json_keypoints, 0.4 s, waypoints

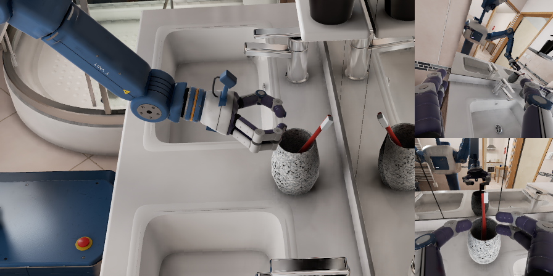R 760 -380 147, 96 -10 -24, -9 -99 6, 36, tips 0 -28 130, 12 26 130, -12 26 130. L 628 234 250, 90 -40 -15, -31 -86 40, 126, tips 0 75 145, 12 -74 147, -12 -74 147. Camera 685 -1221 916, -5 73 -69, 100 1 -7
{"right": {"points": [644.5, -368.4, 176.3, 762.7, -352.2, 145.5, 757.8, -408.3, 148.6], "thumb": [0.0, -27.8, 130.0], "index": [11.5, 26.0, 130.4], "middle": [-11.5, 25.5, 130.4]}, "left": {"points": [519.2, 281.6, 268.3, 604.8, 170.7, 279.4, 650.5, 296.4, 220.6], "thumb": [0.0, 75.0, 145.5], "index": [11.5, -74.1, 146.6], "middle": [-11.5, -74.1, 146.6]}}

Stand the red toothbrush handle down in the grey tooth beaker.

{"right": {"points": [571.0, -362.2, 212.1, 689.2, -346.3, 181.3, 684.4, -401.8, 184.4], "thumb": [0.0, -26.7, 129.0], "index": [11.5, 26.7, 130.3], "middle": [-11.5, 25.9, 130.3]}, "left": {"points": [518.7, 281.2, 268.3, 604.3, 170.3, 279.3, 650.0, 296.0, 220.5]}}
